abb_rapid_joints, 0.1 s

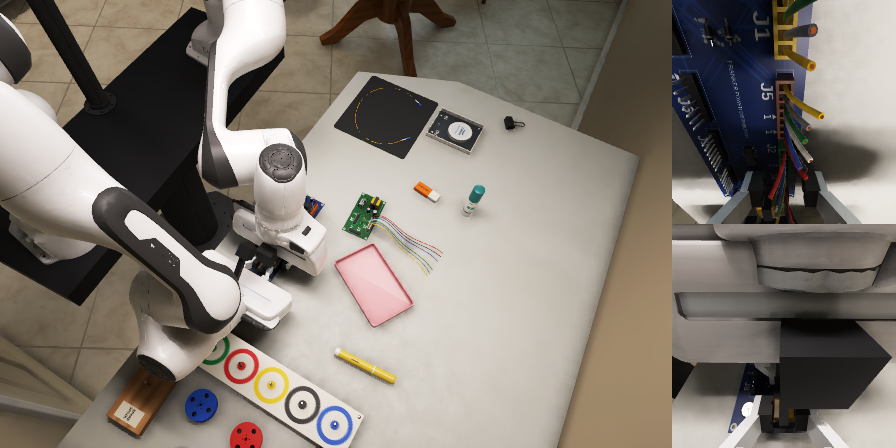R joints -13 21 3 130 72 71 31, 560 -281 35, 6 91 -41, 100 -6 1, 16. L joints 38 56 16 64 -8 55 -43, 577 -241 20, -1 -16 -99, 100 -6 0, 30. Camera 827 -552 859, -19 45 -87, 90 44 4
T_ROB_R: MoveAbsJ [-12.7,20.6,3.1,129.6,71.8,71.3,31.2], vmax, fine, tool0;
T_ROB_R: g_MoveTo 16.4;
T_ROB_L: MoveAbsJ [38.2,56.1,15.9,63.7,-8.0,55.3,-42.8], vmax, fine, tool0;
T_ROB_L: g_MoveTo 30.0;

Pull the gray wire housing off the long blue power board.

T_ROB_R: MoveAbsJ [-12.7,21.1,3.0,129.4,71.5,71.3,31.5], vmax, fine, tool0;
T_ROB_R: g_MoveTo 0.4;
T_ROB_L: g_MoveTo 0.0;
